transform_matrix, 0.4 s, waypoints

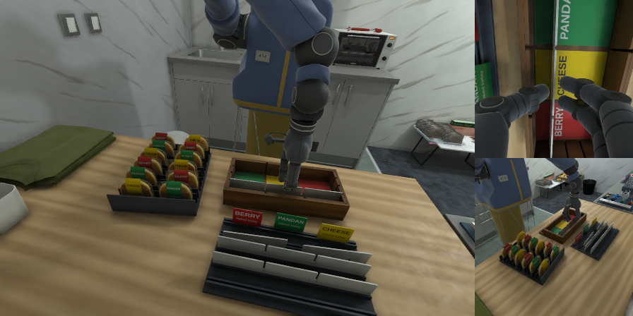R 649 166 85, -7 -2 -100, -99 -16 7, 12, tips 0 -18 176, 15 17 178, -15 17 178. Base. Camera 1167 160 503, -79 -23 -57, -31 95 5
matrix: 0.158 -0.985 -0.065 0.649 -0.987 -0.157 -0.018 0.166 0.007 0.067 -0.998 0.085; gripper: 0.012; thumb: 0.000 -0.018 0.176; index: 0.015 0.017 0.178; middle: -0.015 0.017 0.178
base: 0.000 0.000 0.000

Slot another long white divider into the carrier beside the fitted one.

matrix: -0.289 -0.955 -0.065 0.687 -0.957 0.289 0.014 0.173 0.005 0.067 -0.998 0.112; index: 0.015 0.016 0.178
